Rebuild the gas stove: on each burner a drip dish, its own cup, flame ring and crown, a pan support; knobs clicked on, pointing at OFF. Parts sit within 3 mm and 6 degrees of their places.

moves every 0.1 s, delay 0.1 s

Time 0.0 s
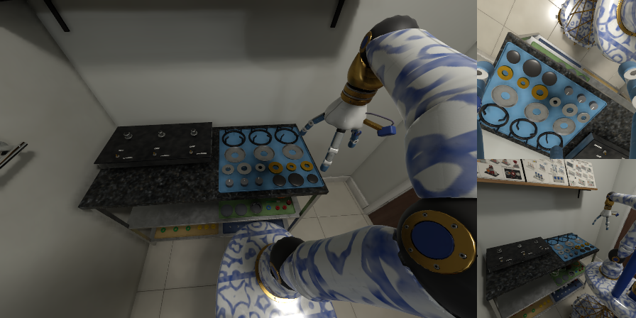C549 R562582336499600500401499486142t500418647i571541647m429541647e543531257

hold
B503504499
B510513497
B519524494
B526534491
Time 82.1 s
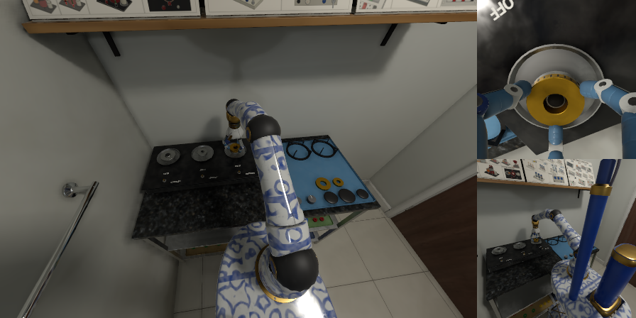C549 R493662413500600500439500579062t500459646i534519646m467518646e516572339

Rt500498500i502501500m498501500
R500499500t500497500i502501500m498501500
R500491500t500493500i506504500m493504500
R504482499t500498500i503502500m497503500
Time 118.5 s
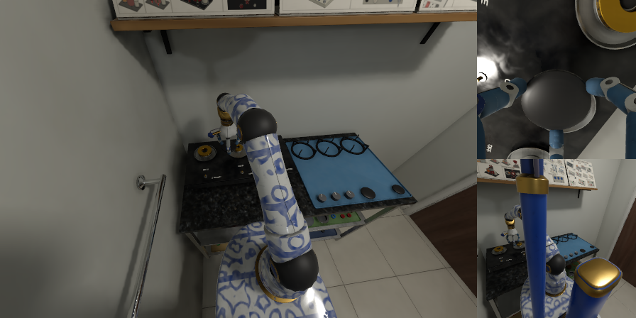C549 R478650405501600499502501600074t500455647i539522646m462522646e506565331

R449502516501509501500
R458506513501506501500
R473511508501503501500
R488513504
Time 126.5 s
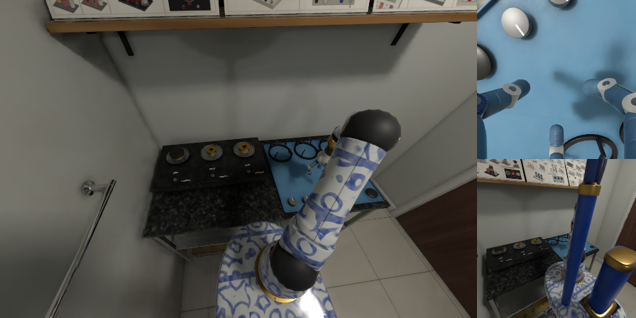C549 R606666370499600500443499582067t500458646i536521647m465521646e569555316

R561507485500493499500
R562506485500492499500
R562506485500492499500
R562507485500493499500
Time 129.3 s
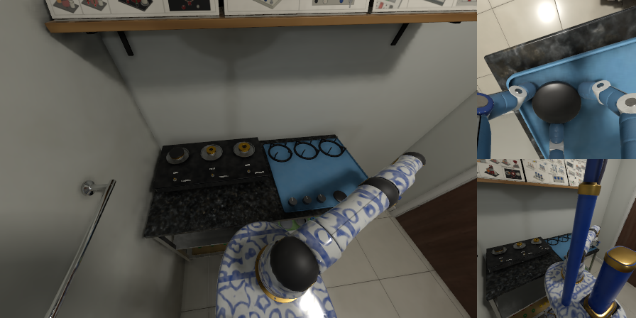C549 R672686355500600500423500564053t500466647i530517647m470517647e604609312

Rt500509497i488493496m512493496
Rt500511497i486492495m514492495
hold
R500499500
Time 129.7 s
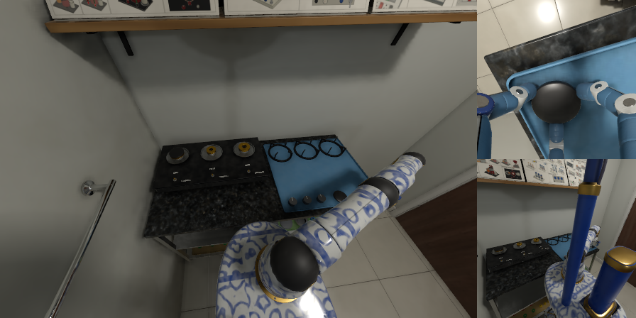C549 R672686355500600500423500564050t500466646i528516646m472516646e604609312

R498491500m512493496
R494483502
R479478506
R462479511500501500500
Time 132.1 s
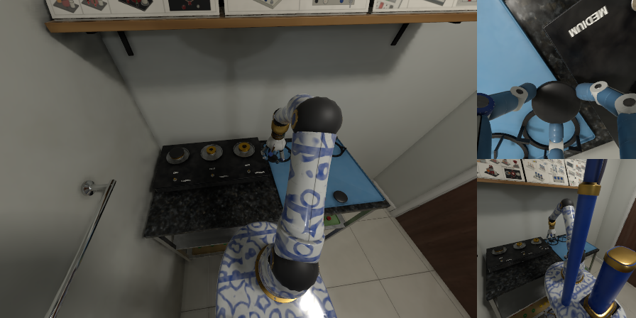C549 R536658392500600500444500583050t500466646i528516646m472516646e536550323

R439491518500504500500
R439491518500504500500
R438491518501504501500
R438491517501504501500
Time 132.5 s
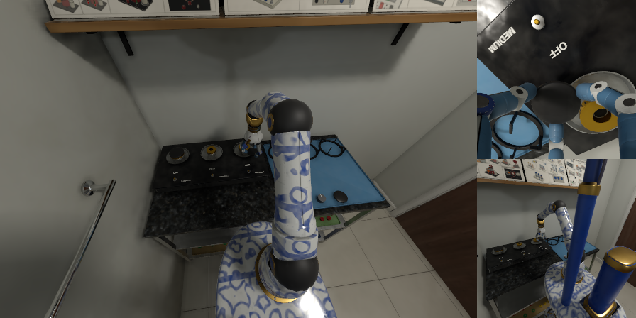C549 R509654400500600500449500586050t500466646i528516646m472516646e524555327

R439491517500504500500
R439492518500504500500
R439493518501504501500
R440495517501503501500t500510497i488492496
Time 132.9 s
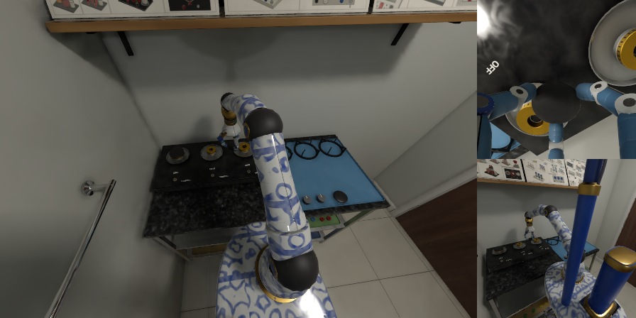C549 R482650407500600499454501589050t500466646i528516646m472516646e510566333

R447500515501503501500
R457505513
R472509509501501500500
R487512505
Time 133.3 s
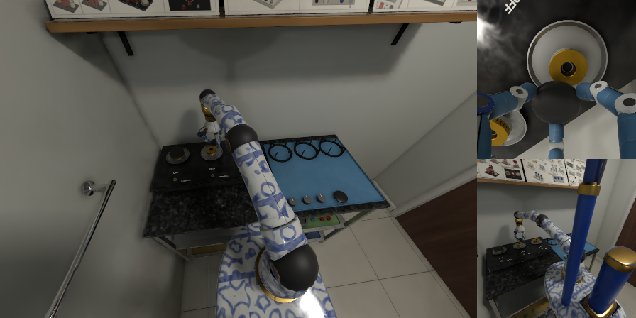C549 R463652412501600500457501590050t500466646i529516646m472516646e499584339

R496509502
hold
hold
hold
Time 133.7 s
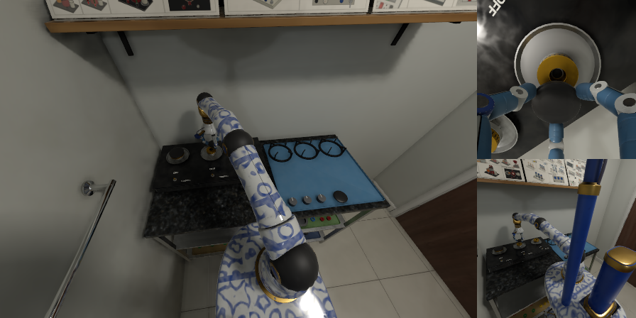C549 R462654412500600500457500590050t500466646i529516646m472516646e498586339

R497502495500500501500
R493504491
R492504491
R494505493
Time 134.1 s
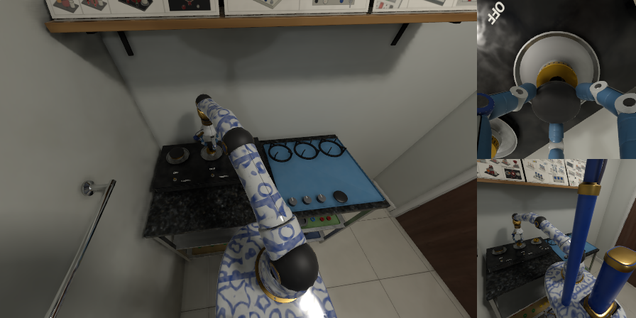C549 R460656410500600500457500590050t500466646i529516646m472516646e498583338

R496506495
R498505497
R499506498
R500506500
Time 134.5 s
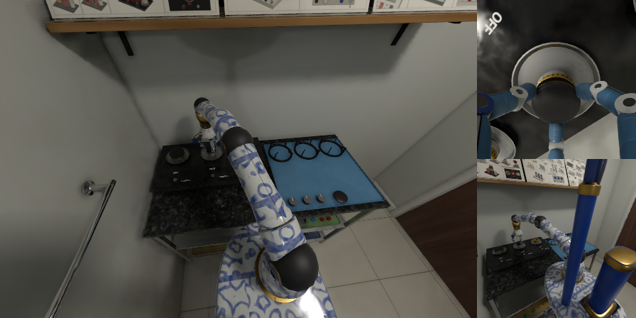C549 R459659408500600500457500590050t500466646i529516646m472516646e497582337

R500506500
R500506500
hold
hold
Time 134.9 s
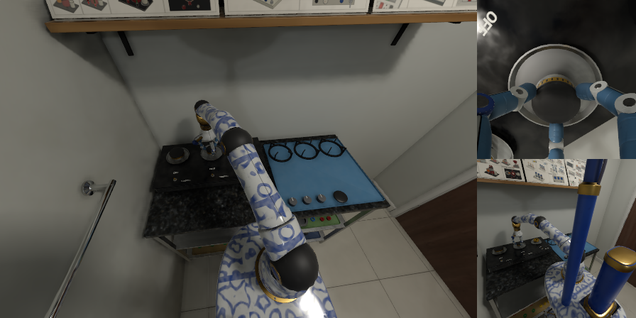C549 R458661408500600500457500590050t500467646i529516646m472516646e497583338

hold
hold
hold
Rt500505498i494496498m506496498
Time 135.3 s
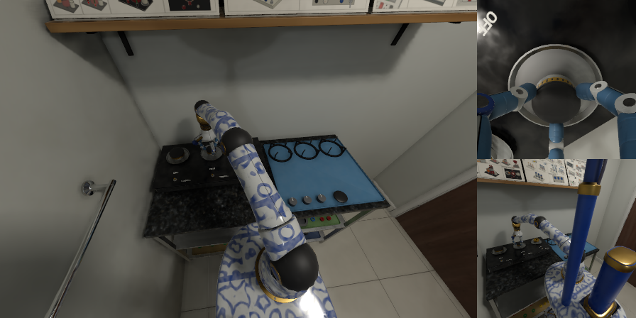C549 R458661408500600500457500590050t500467646i529516646m472516646e497583338

Rt500499500i499500500m501500500
Ri501500500m499500500
Rt500499500i501501500m499501500
Rt500498500i502501500m498501500
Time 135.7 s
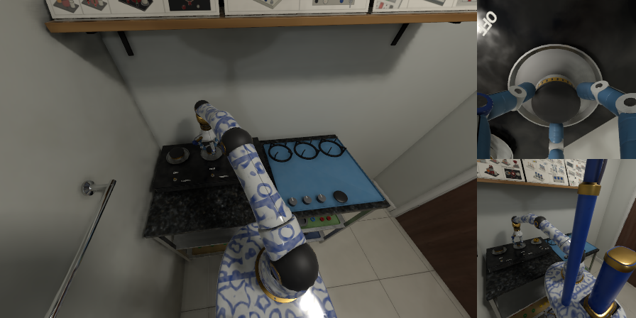C549 R458661408500600500457500590054t500465646i530517646m470517646e497583338

R500498500t500497500i502501500m498501500
R501490500t500493500i506503500m494503500
R503482499t500497500i503502500m497502500
R517479494500499500500t500494500i507504500m493504500
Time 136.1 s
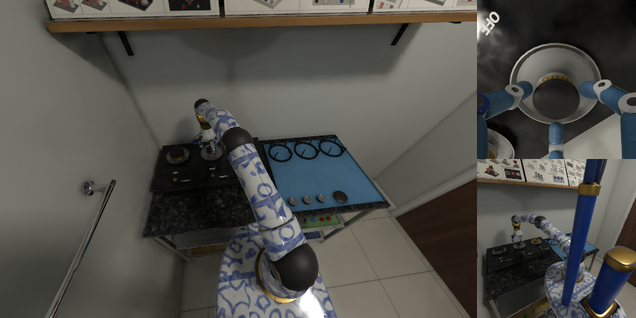C549 R459657408500600500457500590063t500459646i534519646m466519646e498581337

R533480488500497500500t500493500i507504500m493504500
R547487483500495500500i506504500
R556496480499494499500
R559503478499494499500m498501500
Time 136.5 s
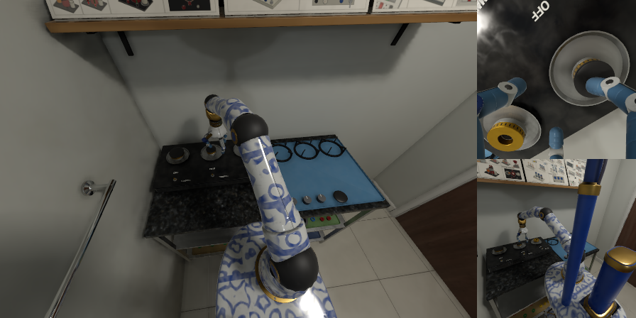C549 R478652402500600501451499587077t500453646i540523646m460523646e509563330

R559506478499494500500
R559507479499494500500
R559508480499494499500
R559509479499494499500
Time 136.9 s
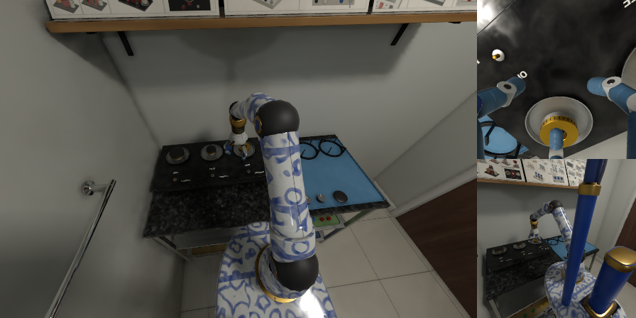C549 R503655393499600501444499583078t500453646i541524646m459523646e522552323

R559508479499494499500
R559508479499494499500
R559508479499493499500
R558508479499493500500
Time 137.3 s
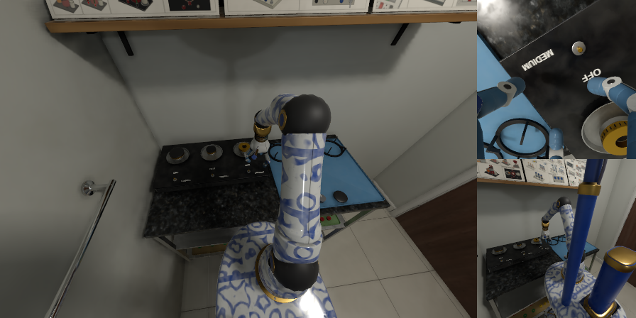C549 R529659384500600501436499577079t500453646i541524646m459523646e534546318

R558508479499494500500
R558509479499494499500
R558508479499494499500
R558508479500494500500
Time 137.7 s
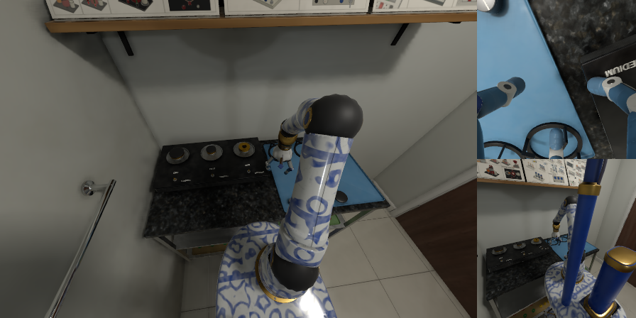C549 R555662375500600500429500570079t500453646i541524646m459523646e545545314

R558508480500494500500
R558508479499494499500
R559508479499494499500
R558508479500494499500
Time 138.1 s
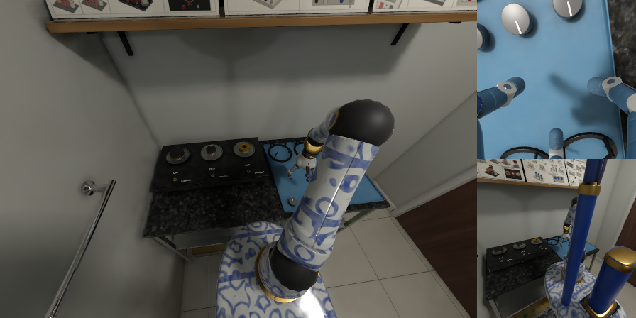C549 R581666366499600500422500563079t500453646i541524646m459523646e558547312

R558508480500494500500
R558508480500494500500
R559509480500494499500
R558511479500494499500
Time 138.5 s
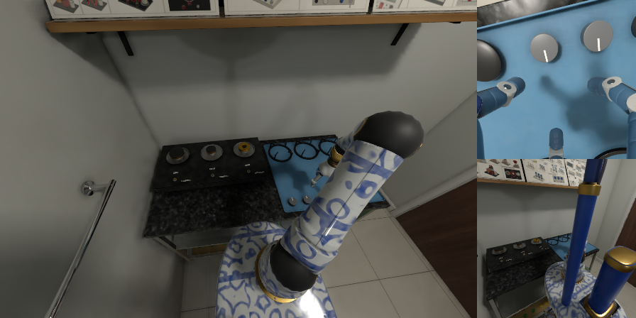C549 R606670358499600500417499555079t500453646i541524646m459523646e571551309

R555513480500495499500
R547515483500496499500
R536516487500497499500
R521516493500498499500
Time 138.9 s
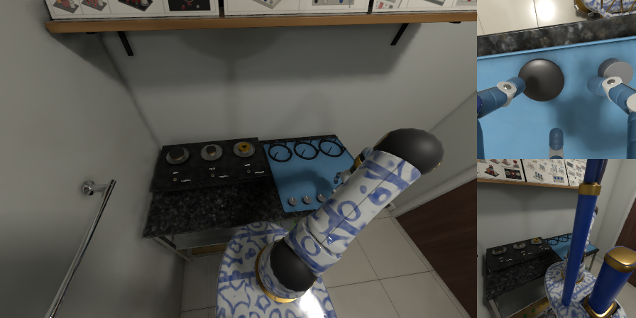C549 R627676350499600500413499550079t500453646i541524646m459523646e584559306

R509515497
R502509499
hold
hold
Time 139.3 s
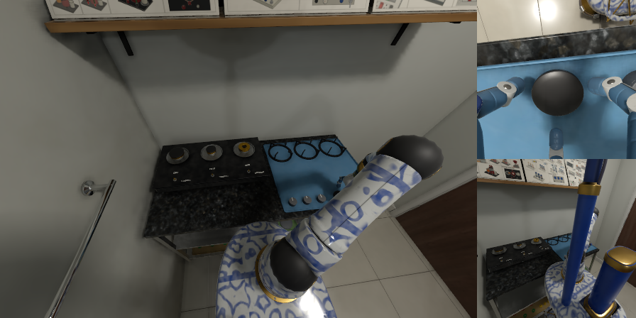C549 R629681350500600500413500549079t500453646i541524646m459523646e586562307

hold
R499506500
R499511500
R499512500
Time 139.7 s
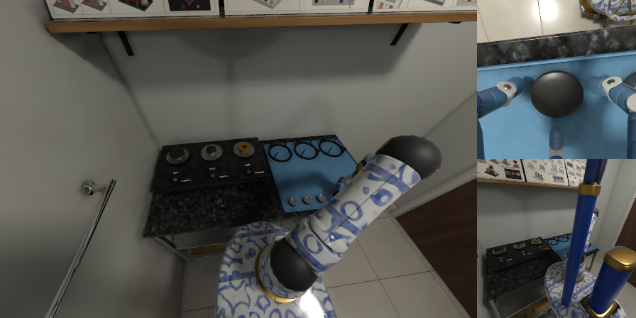C549 R629683349500600500413500549079t500453646i541524646m459523646e587563308

R500509500t500503500i498499500m503499500
R500505499t500508500i493496500m507496500
R500502500t500512500i490494500m510494500
R500501500t500502500i496498500m504498500
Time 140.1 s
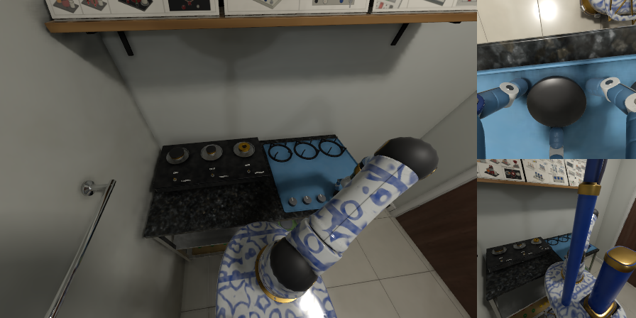C549 R629686349500600500413500549066t500459646i536521646m464520646e587565309

Rt500505499i492495498m508496498
Rt500509498i487493497m512493497
Rt500511497i486492496m514492496
Rt500510498m513493497
